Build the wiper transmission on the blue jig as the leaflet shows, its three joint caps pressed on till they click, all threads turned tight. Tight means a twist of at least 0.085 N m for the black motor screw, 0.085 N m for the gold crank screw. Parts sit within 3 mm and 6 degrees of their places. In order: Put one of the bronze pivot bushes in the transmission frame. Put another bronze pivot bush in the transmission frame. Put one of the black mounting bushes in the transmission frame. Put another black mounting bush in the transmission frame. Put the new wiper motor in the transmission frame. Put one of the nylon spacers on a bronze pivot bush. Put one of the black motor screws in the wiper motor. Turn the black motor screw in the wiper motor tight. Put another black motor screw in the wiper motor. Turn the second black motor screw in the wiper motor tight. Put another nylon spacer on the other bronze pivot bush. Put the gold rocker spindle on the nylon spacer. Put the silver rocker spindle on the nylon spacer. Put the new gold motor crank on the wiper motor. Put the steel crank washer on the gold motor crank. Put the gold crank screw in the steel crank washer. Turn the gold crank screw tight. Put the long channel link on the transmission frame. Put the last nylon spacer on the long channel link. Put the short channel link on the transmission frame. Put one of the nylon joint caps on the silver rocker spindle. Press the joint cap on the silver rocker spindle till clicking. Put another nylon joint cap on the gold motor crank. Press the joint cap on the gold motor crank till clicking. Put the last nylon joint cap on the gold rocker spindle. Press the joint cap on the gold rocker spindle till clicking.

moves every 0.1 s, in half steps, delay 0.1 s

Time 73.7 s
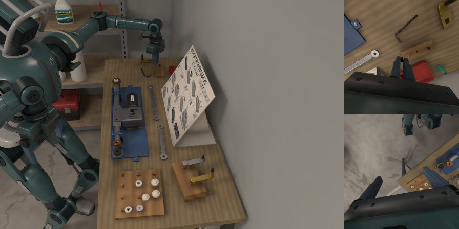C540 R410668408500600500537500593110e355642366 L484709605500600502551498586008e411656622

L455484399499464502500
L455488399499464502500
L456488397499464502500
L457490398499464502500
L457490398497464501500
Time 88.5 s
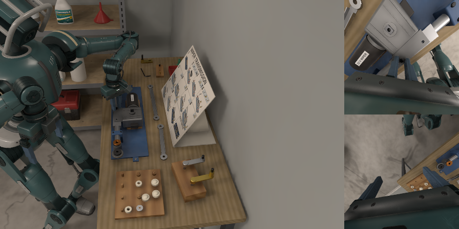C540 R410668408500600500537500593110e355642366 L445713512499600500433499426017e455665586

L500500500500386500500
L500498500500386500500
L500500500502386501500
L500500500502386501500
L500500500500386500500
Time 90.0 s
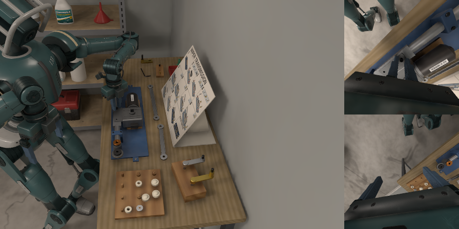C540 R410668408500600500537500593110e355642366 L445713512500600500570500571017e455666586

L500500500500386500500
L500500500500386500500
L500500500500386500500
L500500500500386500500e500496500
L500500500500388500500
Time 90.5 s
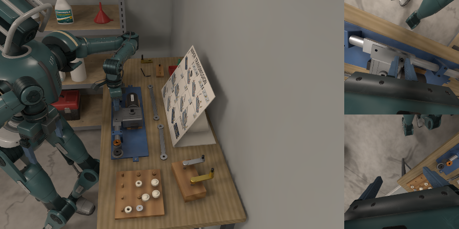C540 R410668408500600500537500593110e355642366 L445713512500600500462500592017e455666586

L500500500500400500500
L500500500500422500500
L500500500500450500483
L500500500500478500500
hold
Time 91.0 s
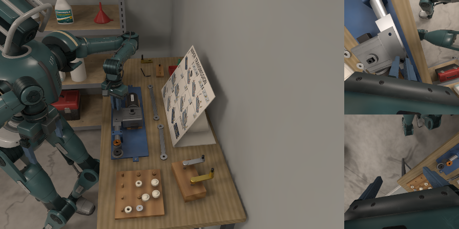C540 R410668408500600500537500593110e355642366 L445713512499600500410499545010e455665586

hold
L501500498500526500500
L501500498500570500500
L501500498500602500500
L501500498498614499500e499496502
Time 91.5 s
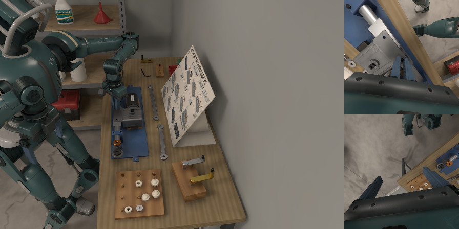C540 R410668408500600500537500593110e355642366 L445713512499600500430499571008e455666586

L501500498498616499500
L501500498500614500500
L501500498500614500500
L501500498499614502500e500496500
L501500498499614502500
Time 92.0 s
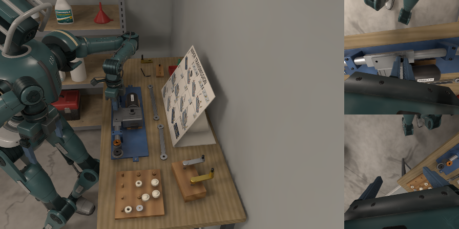C540 R410668408500600500537500593110e355642366 L445713512500600500529500596008e455666586

L501500498500614500500
L501500498498614499500
L501500498498616499500e500494504
L500500500500614500500
L500500500500614500500
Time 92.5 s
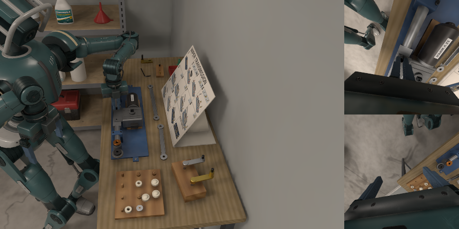C540 R410668408500600500537500593110e355642366 L445713512499600500598501521008e455665586

L501502498500614500500
L501502498500614500500
L501502498500614500500e501496503
L501502498499614502500
L501502498499614502500
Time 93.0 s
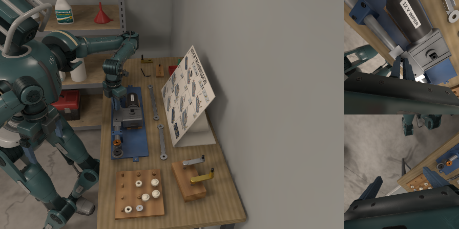C540 R410668408500600500537500593110e355642366 L445713512500600500565501424008e455665586

L501502498498614499500
L501502498498614499500
L501502498500614500500e501496503
L501502498499614502500
L501502498499614502500
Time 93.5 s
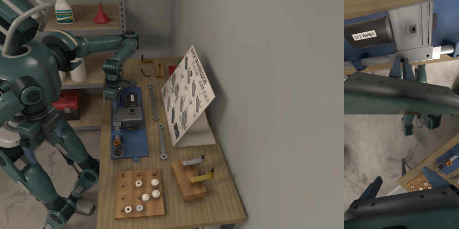C540 R410668408500600500537500593110e355642366 L445713512500600500465500406008e455664586

L501502498498614499500
L501502498498614499500
L501502498499600502500e500498500
L501502498499578502500
L501502498500550500500
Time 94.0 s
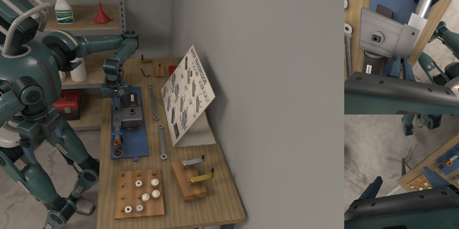C540 R410668408500600500537500593110e355642366 L445713512499600500403499478008e455664586

L501502498498522499500
hold
hold
L501502498500500500510
L501502498500500500509
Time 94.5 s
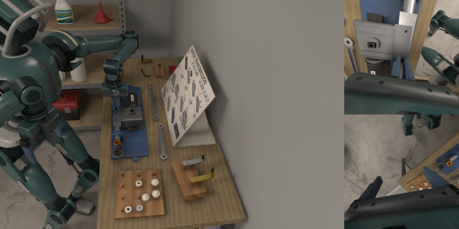C540 R410668408500600500537500593110e355642366 L445713512499600500400499494008e455664586

hold
hold
L499498502500490500500
L500498500500452500500
L500500500500410500500
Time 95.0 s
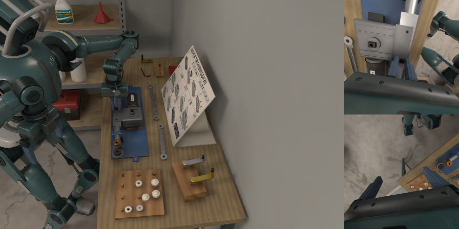C540 R410668408500600500537500593110e355642366 L445713512499600500401499487017e455664586

L500500500500390500500e500494500
L500500500500386500500
L500500500501386498500
L499500502500386500500
L500500500500386500500
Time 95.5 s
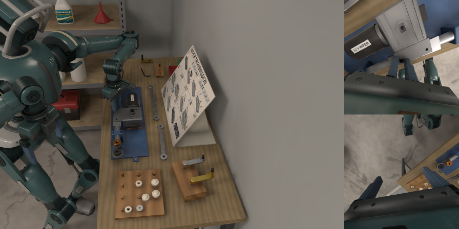C540 R410668408500600500537500593110e355642366 L445713512500600500460500408017e455664586

L500500500500386500500
L501500498500386500500
L500500500500386500500e500494500
L500500500502386501500
L500500500500386500500
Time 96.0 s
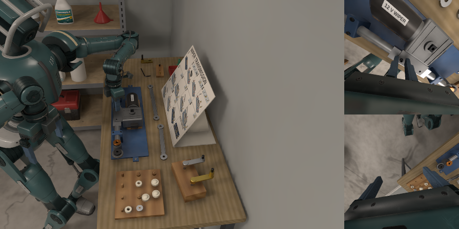C540 R410668408500600500537500593110e355642366 L445713512500600500561500421017e455665586

L500502500500388500500
L500500500500386500500
L500500500500386500500
L500500500500386500500
L500500500500386500500e500498500
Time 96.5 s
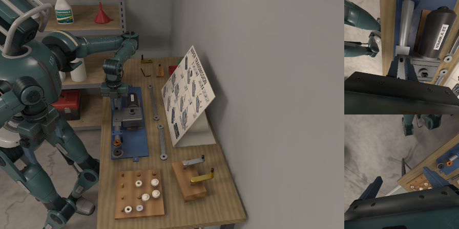C540 R410668408500600500537500593110e355642366 L445713512500600500599500515017e455665586

L500500500500386500500
L500500500500386500500
L500500500502386501500
L500500500500386500500e501496503
L500500500500386500500
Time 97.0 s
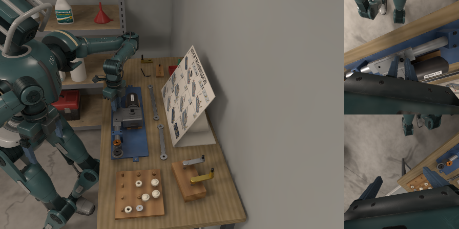C540 R410668408500600500537500593110e355642366 L445713512499600500535500594017e455666586

L500500500500386500500
L500500500500386500500
L500500500500386500500
L500500500500390500500
L500500500500410500500
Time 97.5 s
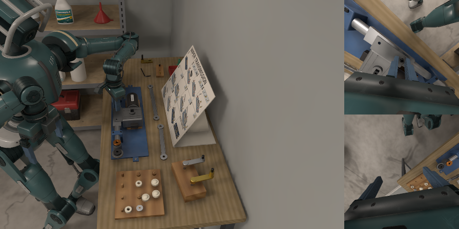C540 R410668408500600500537500593110e355642366 L445713512499600500435500576017e455666586

L500500500500434500483e500492500
L500500500500464500500
hold
hold
L503500499500508500500
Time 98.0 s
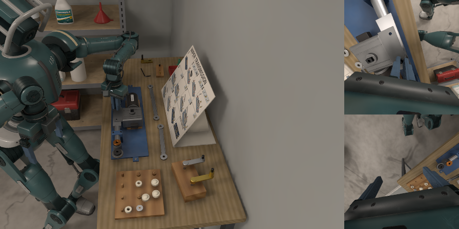C540 R410668408500600500537500593110e355642366 L445713512499600500410499543009e455665586

L503500499500548500500
L503500499498592499500
L503500499498612499500
L503500499498614499500
L503500499500614500500
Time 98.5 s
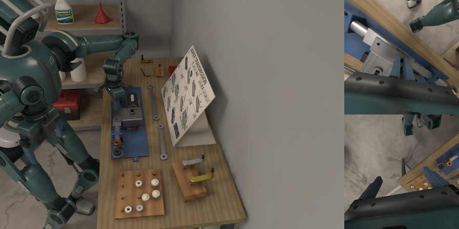C540 R410668408500600500537500593110e355642366 L445713512499600500455500589009e455666586

L503500499500616500500e501496498
L503500499498616499500
L503500499498616499500
L501500498498616499500
L501500498500616500500e502496497
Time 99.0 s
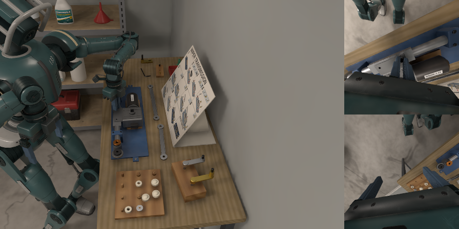C540 R410668408500600500537500593110e355642366 L445713512499600500556501583009e455666586

L501500498500618500500
L501500498498616499500
L501500498498616499500
L501500498500616500500e502492501
L501500498500616500500
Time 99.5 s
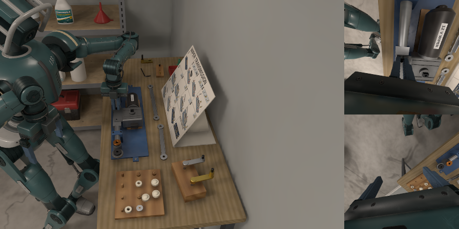C540 R410668408500600500537500593110e355642366 L445713512499600500599501490009e455665586

L501500498500614500500
L501500498498614499500
L501500498497614501500
L501500498499614502500
L501500498500614500500e501496498
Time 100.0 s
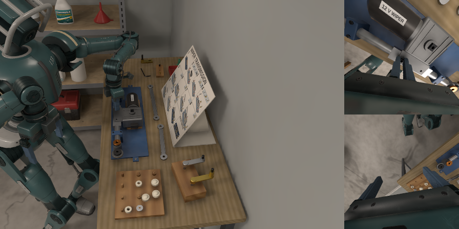C540 R410668408500600500537500593110e355642366 L445713512499600500539500408009e455665586

L501500498498614499500
L501500498498614499500
L501500498500612500500
L501500498500614500500e502492501
L501500498500614500500
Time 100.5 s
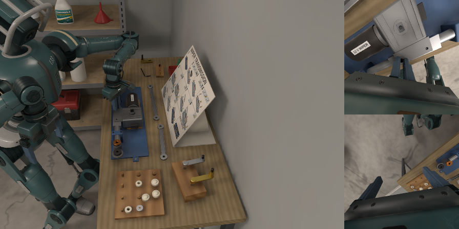C540 R410668408500600500537500593110e355642366 L445713512499600500438500421009e455665586

L500500500498610499500
L500500500497590501500
L501500498499564502500
L501500498500534500500
L501500498500512500500
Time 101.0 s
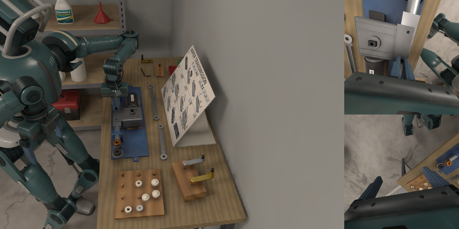C540 R410668408500600500537500593110e355642366 L445713512499600500400499490009e455664586

hold
hold
L500500500500500500510
L500500500500500500508
hold
